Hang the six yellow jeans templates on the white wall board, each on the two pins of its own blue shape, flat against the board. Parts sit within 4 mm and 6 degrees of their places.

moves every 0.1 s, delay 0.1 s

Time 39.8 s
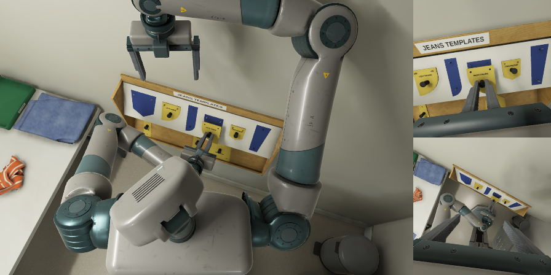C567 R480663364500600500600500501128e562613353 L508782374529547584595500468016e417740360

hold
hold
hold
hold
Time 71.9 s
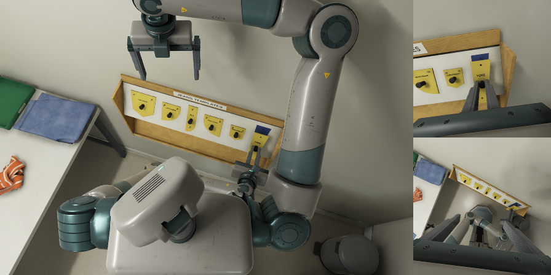C567 R481663364500600500600500501128e563613354 L555782358528547583595500468016e458771324

L501491505
L502489507
L502490507
L502494506
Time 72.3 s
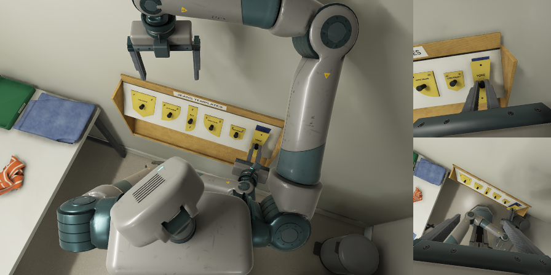C567 R481663364500600500600500501128e563613354 L556780360528548583595500468016e458770325

L501497506
L501501506
L501503507
L502504508
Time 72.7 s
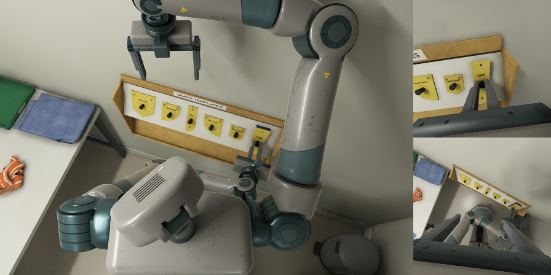C567 R481663364500600500600500501128e563613354 L557779363528547583595500468016e459769327

L502504507
L501504507
L501504506
L500502504
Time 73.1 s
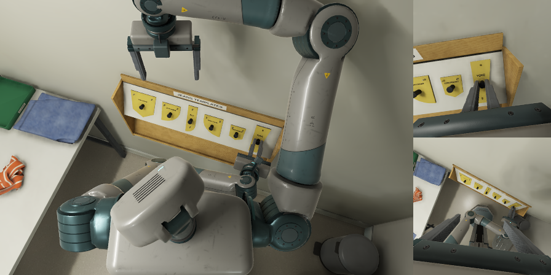C567 R481663364500600500600500501128e563613354 L558781366528547583595500468016e459768327

hold
hold
hold
L500501502500500500526
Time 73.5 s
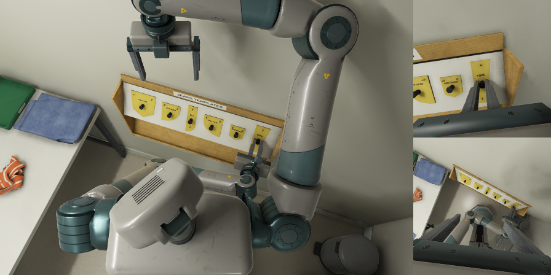C567 R480663364500600500600500501128e562613354 L558781366528547583595500468016e459768328

hold
hold
hold
L499497497
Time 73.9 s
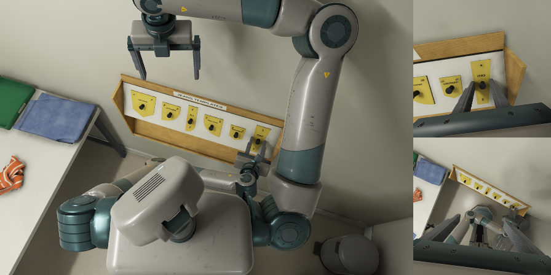C567 R481664365500600500600500501128e562613354 L558782367528548583595500468042e458768328

L497495492
L493492484
L488488472
L484486461e499504495
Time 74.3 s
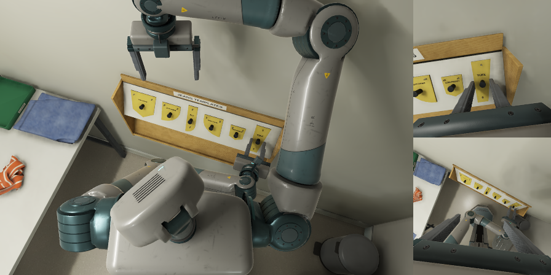C567 R481663364500600500600500501128e563613354 L557780364528547583595500468042e458769327

L481491456e498505493
L480499456
L481505463
L484507471
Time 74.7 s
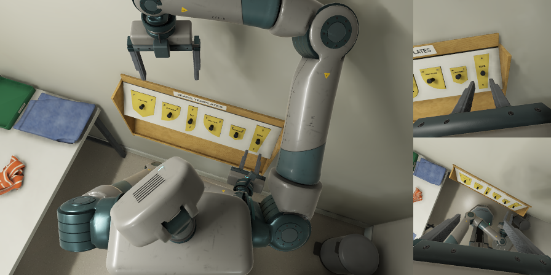C567 R481663364500600500600500501128e563613354 L550778349529547583595500468042e457771324

L489506481
L493504488
L497502493
hold
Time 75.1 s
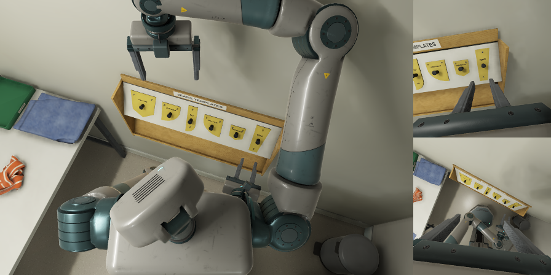C567 R481663364500600500600500501128e563613354 L547780342529547583595500468042e455774321

hold
L499499499
hold
hold
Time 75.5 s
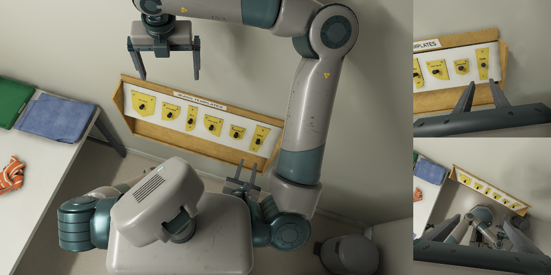C567 R481663364500600500600500501128e562613354 L547780342528547583595500468042e455774320

hold
hold
hold
hold
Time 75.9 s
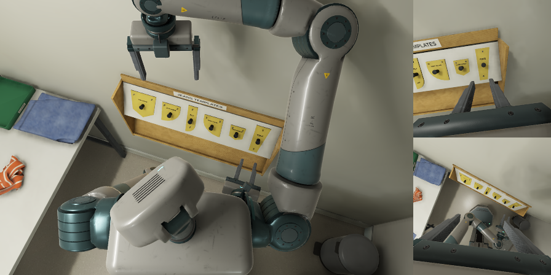C567 R481663364500600500600500501128e562613354 L547780342528547583595500468042e455774320

done
